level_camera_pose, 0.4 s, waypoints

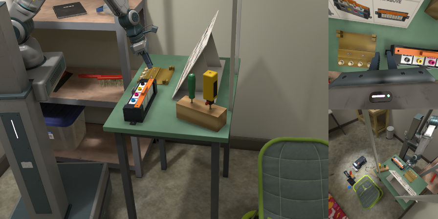R -110 737 1507, 32 94 -8, -4 -7 -100, 19. Base. Camera 856, -3 54 84, 100 6 0
R473684627532594492496493400019 B500500500

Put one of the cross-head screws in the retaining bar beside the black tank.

R474691649512599497519495402012
